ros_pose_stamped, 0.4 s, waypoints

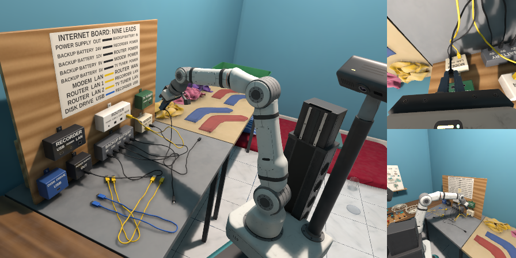R 155 -616 944, 12 -52 -85, 97 23 0, 11. Base. Camera 833 341 1457, -61 -64 -47, -76 64 10
pose: {position: {x: 0.1545, y: -0.6160, z: 0.9440}, orientation: {x: 0.596, y: 0.753, z: -0.171, w: 0.218}}
gripper: {position: 0.0108}
base: {forward: 0.0000, left: 0.0000, turn_left: 0.000}

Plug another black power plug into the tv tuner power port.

pose: {position: {x: 0.1876, y: -0.6433, z: 0.9503}, orientation: {x: 0.512, y: 0.813, z: -0.146, w: 0.237}}
gripper: {position: 0.0000}
